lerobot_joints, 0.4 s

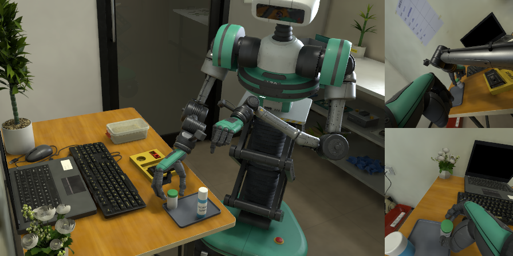R joints 33 14 -20 97 -4 -76 77, 635 -168 51, 33 34 -88, 70 -72 -1, 42, tips 15 18 124, 24 76 126, 7 75 126, -10 40 66, -22 39 59. L joints 37 12 -71 121 -29 -80 58, 431 -112 115, 51 -14 -85, -82 23 -53, 0, tips 21 -44 80, 17 -47 124, 6 -44 74, -10 -41 66, -22 -38 60. Torso joints 203. Base. Camera 1493 221 760, -83 -32 -45, -39 92 5
{"right_j1.pos": 32.7, "right_j2.pos": 13.7, "right_j3.pos": -20.2, "right_j4.pos": 96.8, "right_j5.pos": -4.0, "right_j6.pos": -76.0, "right_j7.pos": 76.7, "right_grip.pos": 44, "right_thumb_x.pos": 14.9, "right_thumb_y.pos": 18.3, "right_thumb_z.pos": 124.4, "right_index_x.pos": 23.9, "right_index_y.pos": 75.8, "right_index_z.pos": 125.7, "right_middle_x.pos": 6.6, "right_middle_y.pos": 75.4, "right_middle_z.pos": 125.9, "right_ring_x.pos": -9.9, "right_ring_y.pos": 40.0, "right_ring_z.pos": 66.1, "right_little_x.pos": -21.6, "right_little_y.pos": 38.9, "right_little_z.pos": 59.4, "left_j1.pos": 36.5, "left_j2.pos": 12.4, "left_j3.pos": -70.7, "left_j4.pos": 121.0, "left_j5.pos": -28.7, "left_j6.pos": -80.5, "left_j7.pos": 58.1, "left_grip.pos": 0, "left_thumb_x.pos": 21.2, "left_thumb_y.pos": -44.0, "left_thumb_z.pos": 80.2, "left_index_x.pos": 17.3, "left_index_y.pos": -46.8, "left_index_z.pos": 124.2, "left_middle_x.pos": 6.1, "left_middle_y.pos": -43.6, "left_middle_z.pos": 74.3, "left_ring_x.pos": -10.2, "left_ring_y.pos": -40.7, "left_ring_z.pos": 66.3, "left_little_x.pos": -22.0, "left_little_y.pos": -38.5, "left_little_z.pos": 59.9, "t1.pos": 203.2, "forward.pos": 0.0, "left.pos": 0.0, "turn_left.pos": 0.0}

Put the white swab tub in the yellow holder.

{"right_j1.pos": 32.7, "right_j2.pos": 13.7, "right_j3.pos": -20.1, "right_j4.pos": 96.8, "right_j5.pos": -4.0, "right_j6.pos": -75.8, "right_j7.pos": 76.7, "right_grip.pos": 32, "right_thumb_x.pos": 14.9, "right_thumb_y.pos": 24.3, "right_thumb_z.pos": 124.4, "right_index_x.pos": 23.9, "right_index_y.pos": 69.8, "right_index_z.pos": 125.7, "right_middle_x.pos": 6.6, "right_middle_y.pos": 69.4, "right_middle_z.pos": 125.9, "right_ring_x.pos": -9.9, "right_ring_y.pos": 40.1, "right_ring_z.pos": 66.1, "right_little_x.pos": -21.4, "right_little_y.pos": 38.8, "right_little_z.pos": 59.4, "left_j1.pos": 36.5, "left_j2.pos": 12.4, "left_j3.pos": -70.7, "left_j4.pos": 121.0, "left_j5.pos": -28.7, "left_j6.pos": -80.5, "left_j7.pos": 58.1, "left_grip.pos": 0, "left_thumb_x.pos": 21.5, "left_thumb_y.pos": -44.2, "left_thumb_z.pos": 80.4, "left_index_x.pos": 16.7, "left_index_y.pos": -48.1, "left_index_z.pos": 125.0, "left_middle_x.pos": 5.8, "left_middle_y.pos": -44.0, "left_middle_z.pos": 74.6, "left_ring_x.pos": -10.1, "left_ring_y.pos": -40.8, "left_ring_z.pos": 66.8, "left_little_x.pos": -22.1, "left_little_y.pos": -38.8, "left_little_z.pos": 60.3, "t1.pos": 203.2, "forward.pos": 0.0, "left.pos": 0.0, "turn_left.pos": 0.0}
